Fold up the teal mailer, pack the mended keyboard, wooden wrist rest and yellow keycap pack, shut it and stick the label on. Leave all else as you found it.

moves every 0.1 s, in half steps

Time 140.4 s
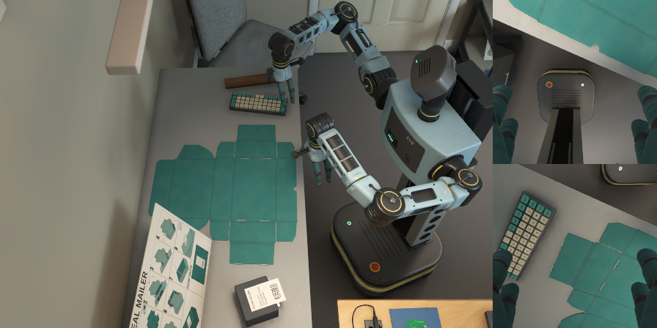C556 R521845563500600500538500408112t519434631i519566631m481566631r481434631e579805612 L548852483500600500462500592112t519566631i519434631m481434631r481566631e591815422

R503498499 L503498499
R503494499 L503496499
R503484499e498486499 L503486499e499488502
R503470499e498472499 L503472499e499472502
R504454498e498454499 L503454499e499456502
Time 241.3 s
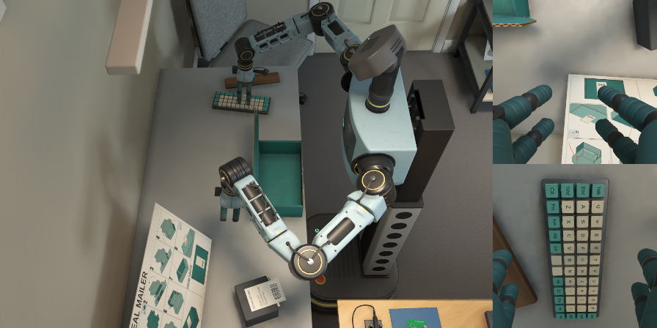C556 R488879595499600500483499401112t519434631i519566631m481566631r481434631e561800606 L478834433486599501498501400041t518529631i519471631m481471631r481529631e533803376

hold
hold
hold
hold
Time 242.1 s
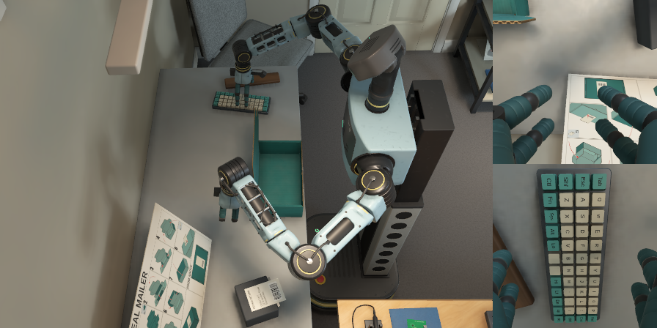C556 R485883595500600499483499401112t519434631i519566631m481566631r481434631e557803604 L477835432486599501498501400041t518529631i519471631m481471631r481529631e533803376

R474580500
R486574500502500501500
R496556500
R500538500
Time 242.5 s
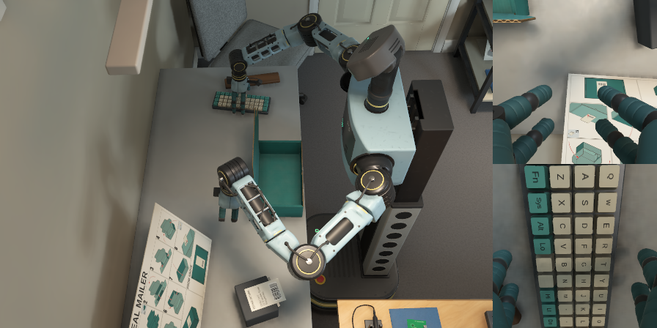C556 R482895596500600500483500401112t519434631i519566631m481566631r481434631e552808600 L477835433486599501498501400041t518529631i519471631m481471631r481529631e533803376

R501520498
hold
hold
hold
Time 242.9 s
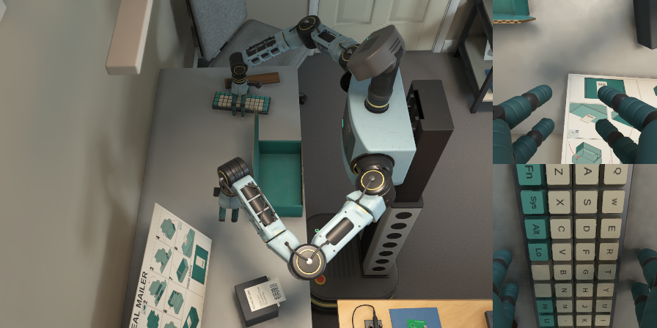C556 R482898596500600500483500401112t519434631i519566631m481566631r481434631e551809600 L477835432486599501498501400041t518529631i519471631m481471631r481529631e533803376

hold
Rt500513500i500488500m500488500r500512500
R501500498
Rt500511500i500489500m500488500r500512500
Rt500511500i500489500m500489500r500511500
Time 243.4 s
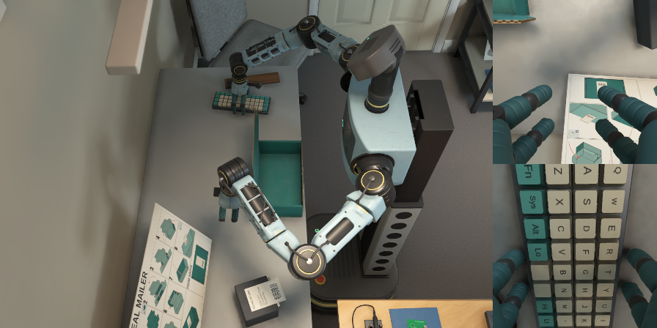C556 R482898596500600500483500401093t519446631i519555631m481554631r481445631e551809599 L477835432486599501498501400041t518529631i519471631m481471631r481529631e533803376

Rt500512500i500489500m500489500r500511500
Rt500499500i500489500m500489500r500506500
Rt500504501i500494501m500493501r500506501
R503494499t500514500i500479500m500478500r500521500
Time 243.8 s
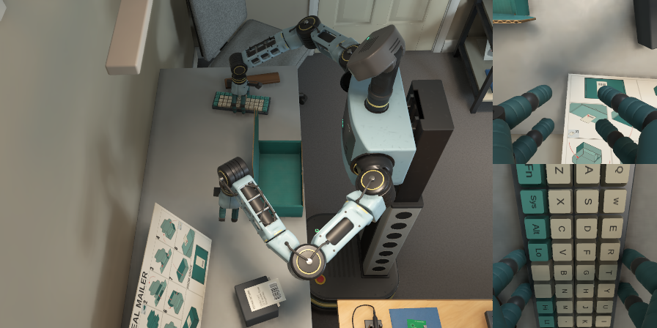C556 R482898595500600500483500401085t519449631i519550631m481549631r481449631e551809599 L477835433486599501498501400041t518529631i519471631m481471631r481529631e533803376

R503482499t500526499i500466498m500465497r500537497
R503466499t500528498i500461496m500460495r500541495
R501440498i500461495
R503422499
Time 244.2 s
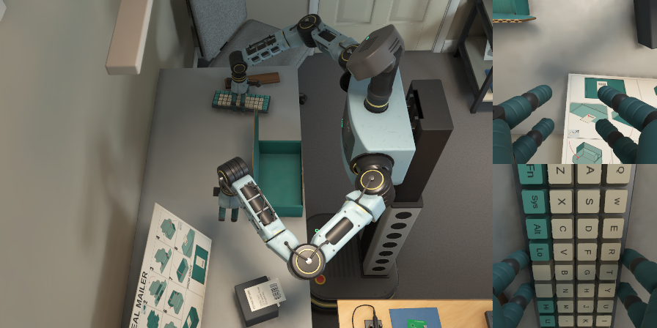C556 R481894596500600500483500401081t519452631i519549632m481549631r481451632e552808600 L477835433486599501498501400041t518529631i519471631m481471631r481529631e533803376

R504418498m500459494
R504430498
R502452497
hold
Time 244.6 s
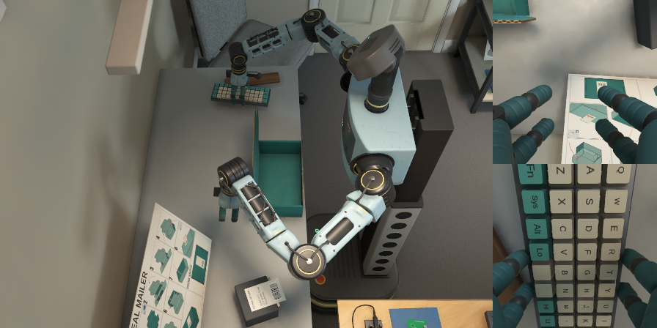C556 R482884596500600500483500401081t519452631i519549631m481549631r481451632e555804603 L477835433486599501498501400041t518529631i519471631m481471631r481529631e533803376

hold
hold
hold
R522492495
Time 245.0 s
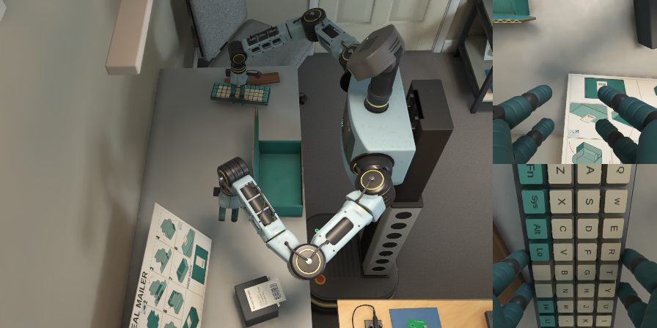C556 R482883596500600500483500401081t519452631i519549631m481549631r481451632e555804603 L477835433486599501498501400041t518529631i519471631m481471631r481529631e533803376

R547488489
R587480479500502500500
R620474467500504500500
R641468449500514500500
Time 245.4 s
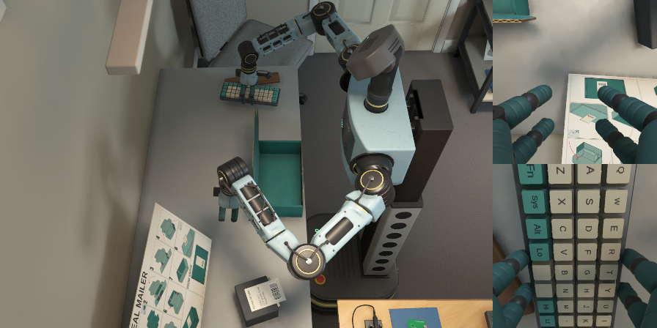C556 R494881593499600500482500402081t519452631i519549631m481549631r481451632e564800607 L477835433486599501498501400041t518529631i519471631m481471631r481529631e533803376

R647464431500524500500
R636460408498542499500
R619458388499558497500
R597460367499574497500
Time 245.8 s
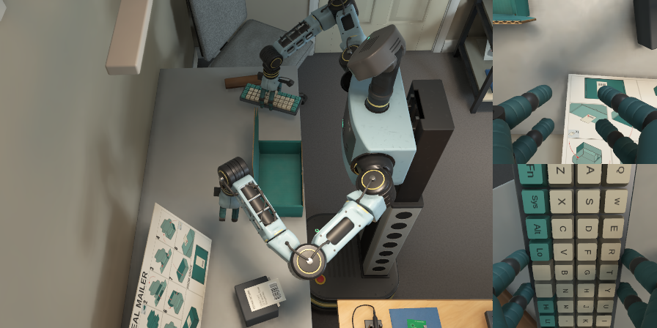C556 R514875579499600501460500408081t519452631i519549631m481549631r481451632e578793610 L477835433486599501498501400041t518529631i519471631m481471631r481529631e533803376

R577462355499584497500
R558468343498590499500
R542472338498592499500
R530480332497590501500e393556475
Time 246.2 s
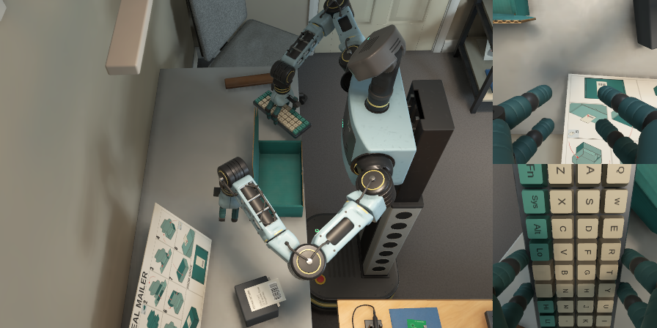C556 R523871555500600501422501437081t519452631i519549631m481549631r481451632e575795609 L477835433486599501498501400041t518529631i519471631m481471631r481529631e533803377

R517486329497584501500
R506490329497576501500
R498496329498568499500
R491500329498560499500
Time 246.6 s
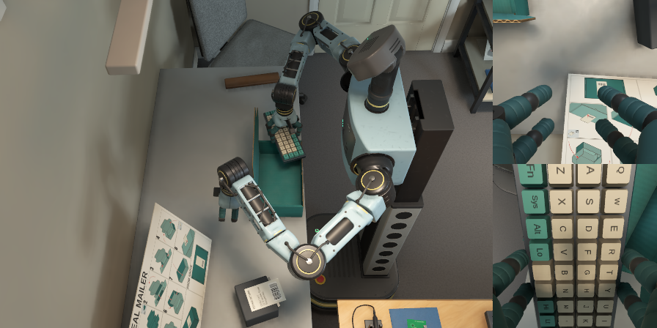C556 R524870529500600501403501474081t519452631i519549631m481549631r481451632e553806601 L477835433486599501498501400041t518529631i519471631m481471631r481529631e533803377

R486506331499552502500e363572372
R481512335499544502500e382562365
R480520348499536502500
R483542381497526501500
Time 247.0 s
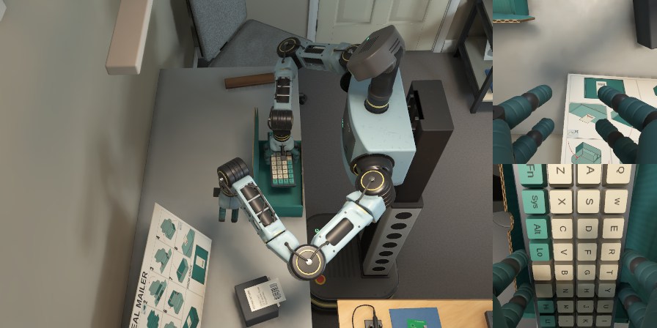C556 R520873504501600501400501498081t519452631i519549631m481549631r481451632e533817581 L477835432486599501498501400041t518529631i519471631m481471631r481529631e533803376

R490564418497516501500
R494584456
R497594482499504502500
R500590496
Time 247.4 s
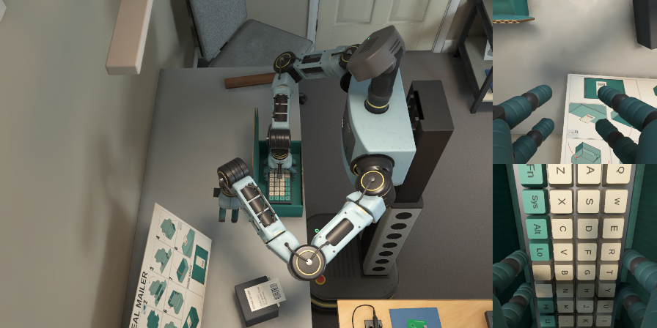C556 R519886495501600501400501503081t519452631i519549631m481549631r481451632e530824571 L477835432486599501498501400041t518529631i519471631m481471631r481529631e533803376

R502578501
R501558503
R502542504
R502524504
